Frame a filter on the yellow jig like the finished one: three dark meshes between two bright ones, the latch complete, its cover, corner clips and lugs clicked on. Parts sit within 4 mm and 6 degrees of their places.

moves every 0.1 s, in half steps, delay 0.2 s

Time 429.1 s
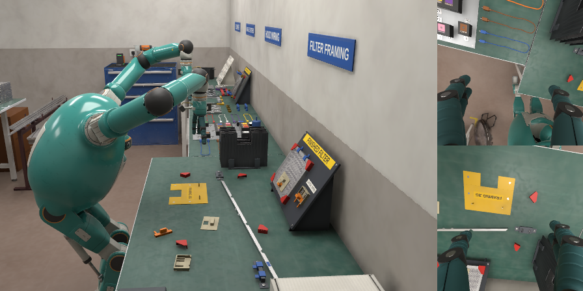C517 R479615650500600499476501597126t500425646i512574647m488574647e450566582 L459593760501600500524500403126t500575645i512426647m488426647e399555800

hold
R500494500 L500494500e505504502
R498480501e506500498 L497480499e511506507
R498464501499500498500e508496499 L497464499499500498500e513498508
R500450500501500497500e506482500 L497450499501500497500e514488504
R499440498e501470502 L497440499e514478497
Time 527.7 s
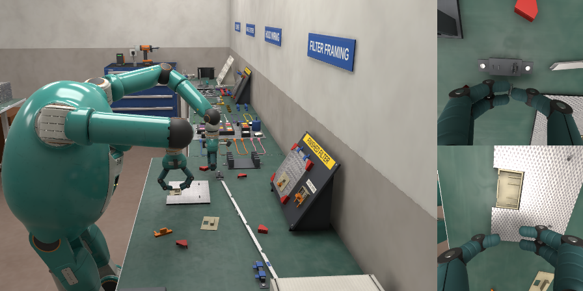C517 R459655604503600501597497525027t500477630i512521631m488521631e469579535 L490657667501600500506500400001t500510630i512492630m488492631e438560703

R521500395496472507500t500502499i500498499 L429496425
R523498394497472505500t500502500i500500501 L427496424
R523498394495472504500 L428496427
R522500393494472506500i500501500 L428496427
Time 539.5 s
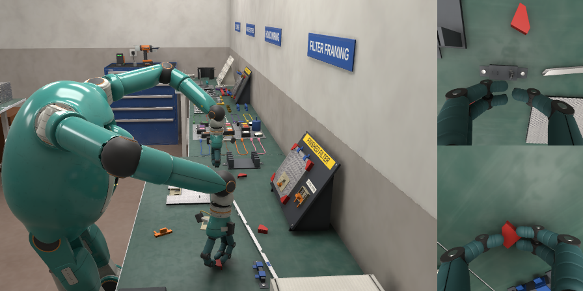C517 R496665501492599489557514581017t500482630i512517630m488516631e444575471 L497653668500600500506500400005t500511629i512489630m488490630e440558701

Rt500496500i500504500m500504500
Rt500497500i500502500
Ri500501500
hold
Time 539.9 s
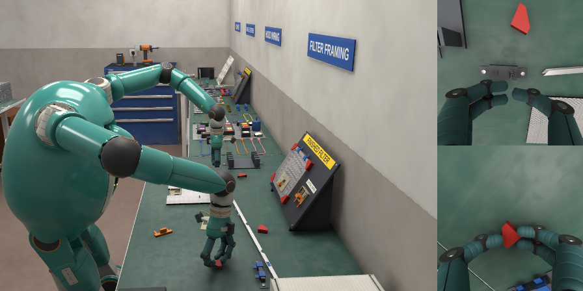C517 R496665501492599489557514581021t500480630i512519631m488518631e444575471 L497653668500600500506500400005t500511629i512489630m488490630e440558701

hold
R502492501
R502482501
R500468500
R500460500
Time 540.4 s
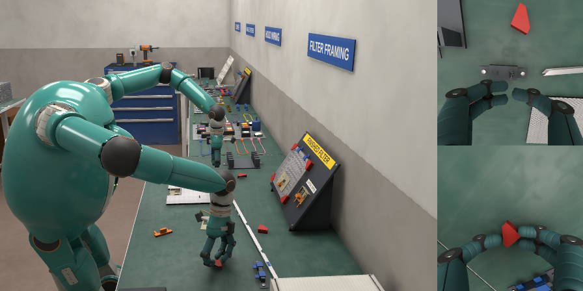C517 R496663501492599489557514581024t500479629i512520631m488520631e444574470 L497653668500600500506500400005t500511629i512489630m488490630e440558701

R500464500
R500476500
R500488500
hold
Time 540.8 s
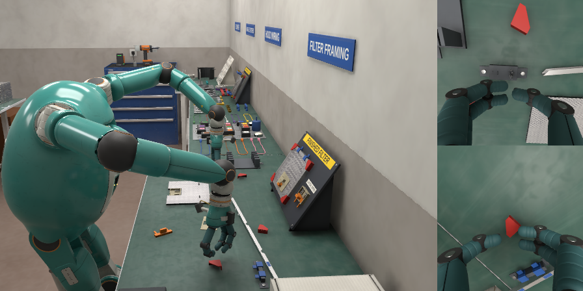C517 R496656501492599489557514581024t500479629i512520631m488520631e443571469 L497653668500600500506500400005t500511629i512489630m488490630e440558701

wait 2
Rt500498502i500502502m500502502
Rt500487511i500514511m500513510
Rt500469517i500533517m500533517
Rt500455514i500542514m500542514
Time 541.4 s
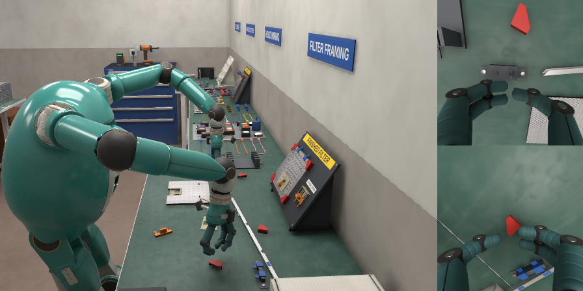C517 R496655501492599489557514581026t500477631i512521632m488521632e442570469 L497653668500600500506500400005t500511629i512489630m488490630e440558701

Rt500460506i500537506m500537506
Rt500474499
Ri500513498m500513498
hold
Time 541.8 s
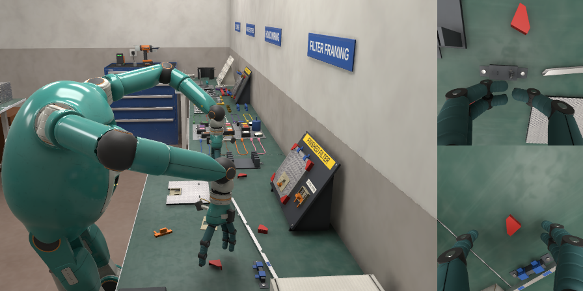C517 R496655501492599489557514581116t500431647i512565648m488565648e442570469 L497653668500600500506500400005t500511629i512489630m488490630e440558701

hold
L507514499
Ri500501500 L513526500
L516536500
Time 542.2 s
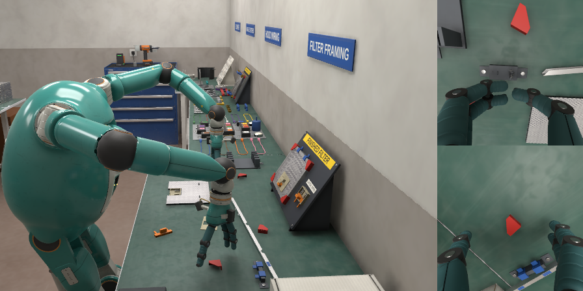C517 R496655501492599489557514581126t500425646i512573647m488573647e442570469 L497653668500600500506500400005t500511629i512489630m488490630e440558701

L516538500
L509536500
L502528501
L500514500
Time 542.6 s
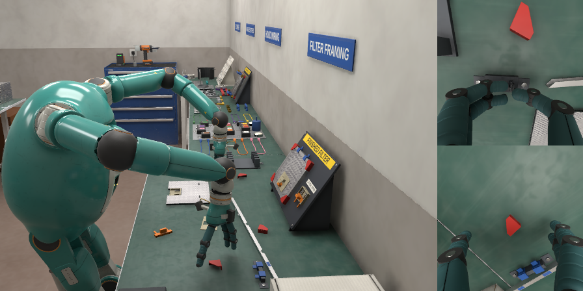C517 R496656501492599489557514581126t500424645i512574647m488573647e442570469 L500661668500600500506500400005t500511629i512489630m488490630e443564698

hold
L500500500
Lt500496500i500504500m500504500
Lt500495500m500505500
Li500505500
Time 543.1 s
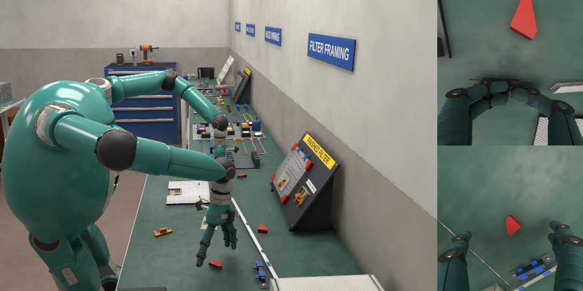C517 R496655501492599489557514581126t500424645i512574647m488573647e442570469 L500664668500600500506500400005t500511629i512489630m488490630e444566698

Lt500501500i500501500m500501500
Lt500498498i500502498m500502498
Lt500496497i500503498m500504497
Lt500495496i500503497m500504497
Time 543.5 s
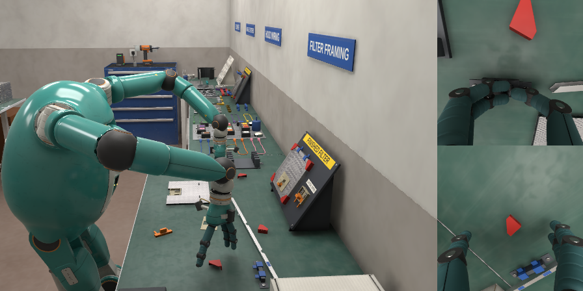C517 R496655500492599489557514581126t500424645i512574647m488573647e442570469 L500664668500600500506500400001t500510630i512491631m488491632e444566698

Lt500495497
Li500504498
hold
hold
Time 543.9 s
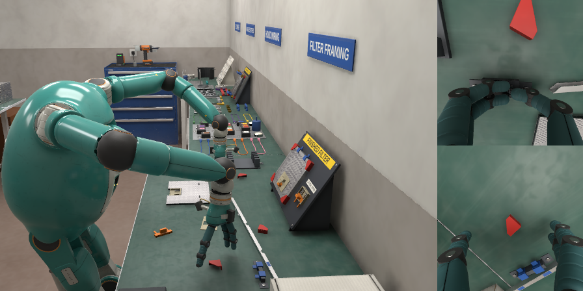C517 R496656501492599489557514581126t500424645i512574647m488573647e442570469 L500664668500600500506500400001t500510629i512491630m488492631e444566698

R494500506501488498500t500509500i500492500m500492500 L500486500
R489498512501472498500t500512500i500488500m500488500e495490497 L497472496
R482498516501456498500t500511500i500489500m500489500e492486493 L482468479
R479498518503446499500t500509499i500489499m500489499 L463476459
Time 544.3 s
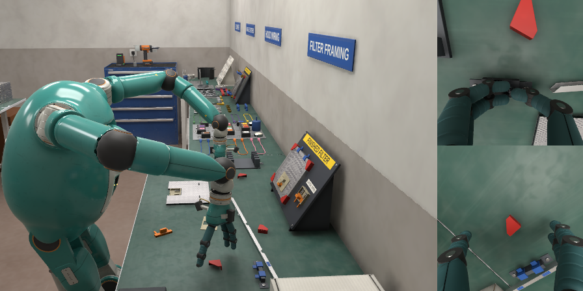C517 R495656501493599489552513585123t500429646i512569647m488569647e442570469 L500662668500600500506500400001t500510629i512492630m488492631e443564698

R471502523504430500500t500507500i500489500m500489500 L445488443
R470494529505420498500t500506500i500489500m500489500 L438488430e499470493
R467496532504414500500t500506500i500488500m500488500 L429496425e506474485
R468498530502412501500t500507500i500488500m500488500 L428496422
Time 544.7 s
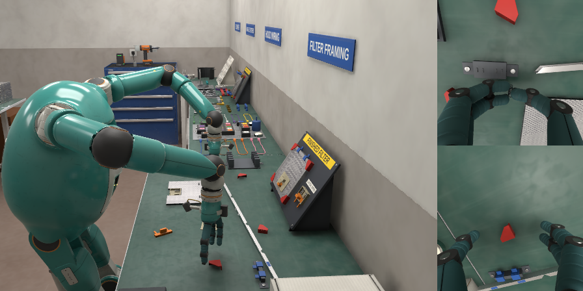C517 R491655505498599489517511598099t500440646i512557647m488556647e440568467 L493658661500600500506500400001t500510629i512492630m488492631e442560699

R468498530504412502500t500507500i500488500m500488500 L430498423
R467496532504412502500t500508500i500488500m500488500 L430496423
R468496530504412502500t500509500i500488500m500488500 L429496425
R469498531503412504500t500509500i500488500m500488500e496490498 L427496424
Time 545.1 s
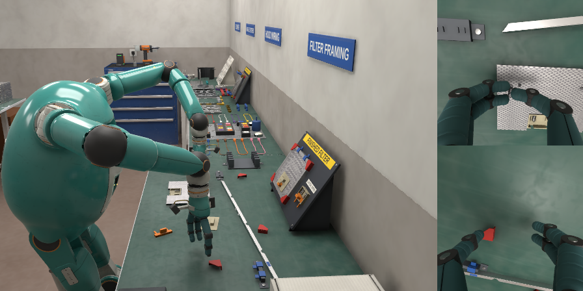C517 R484654512504600493454508588078t500448646i512543647m488543647e437567465 L478657644501600500506500400001t500510629i512492630m488492631e444556695

R469498531502412505500t500509500i500488500m500488500 L431496426
R469496531502412505500t500510500i500488500m500488500 L441496434
R467496532502410505500t500512500i500488500m500488500 L453498449499500502500e521500461
R468496533500412504500t500512500i500494500m500495500 L470498468
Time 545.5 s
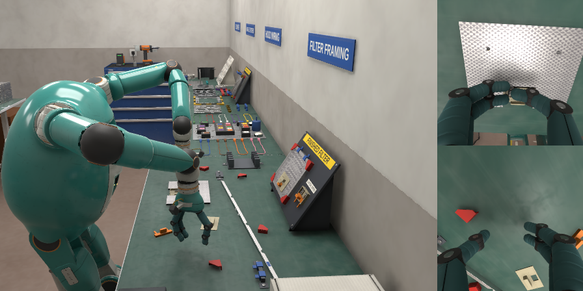C517 R477654519504600498409505542054t500458646i512529647m488529647e436565464 L463656628501600501506500400001t500510629i512492630m488492631e449555687

R468498533498412504500t500512500i500495500m500495500 L484500484
R470498534498412504500t500513500i500497500e516498513
R468496533497412505500t500502499i500497499m500497499e519496515
R469496531497412505500t500504498i500494498m500495498e520498518
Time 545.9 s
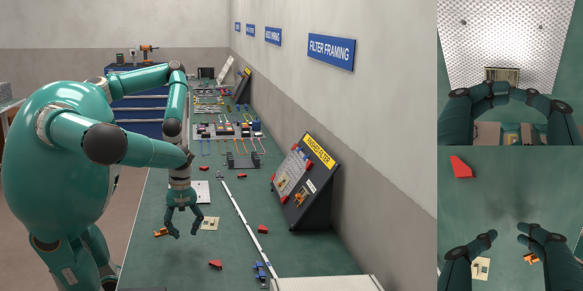C517 R470653526501600500403501477031t500472646i512519647m488519647e437566465 L455656620500600500506500400001t500510629i512492630m488492631e453555681

R468498530495412504500t500502500i500499500m500499500e522502519
R468496533496412503500t500507499i500497499m500497499e523500520
R467498532496412503500t500509498i500496499m500495499e526502523
R468498533495412502500t500502501i500502501m500501501e528502524
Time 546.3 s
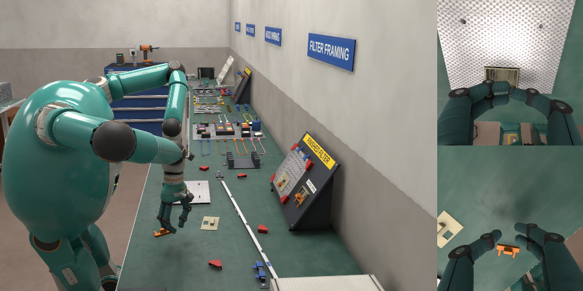C517 R464652533499600497437497422020t500478645i512515646m488515646e441565469 L455656620500600500506500400001t500510629i512492630m488492631e452555681

R468496533496412500500t500501500i500501500m500501500e528502529
R467496532496416500500t500498501i500504501m500504501e527502530
R471498528496426500500e524502527
R479496523496438500500t500499501e519500524
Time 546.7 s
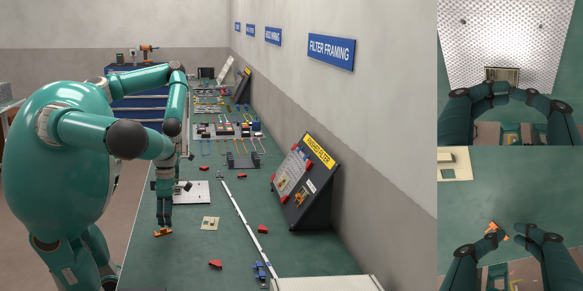C517 R457651539501600494499494400014t500483645i512515646m488514646e447565474 L455656620500600500506500400001t500510629i512492630m488492631e452555681

R482500517496452500500e517500518
R486500513498466499500
R492500507500482500500
R499498502
